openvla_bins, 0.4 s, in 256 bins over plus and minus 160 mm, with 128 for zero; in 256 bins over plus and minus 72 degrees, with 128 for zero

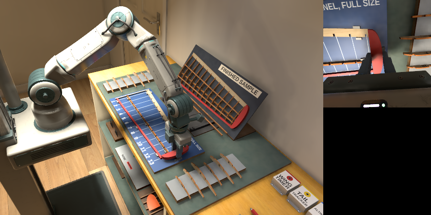R 57 169 993, -1 79 61, 47 55 -69, 25. Base. Camera 801, 2 -79 -62

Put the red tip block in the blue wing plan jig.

128 133 132 128 128 128 0 128 128 128
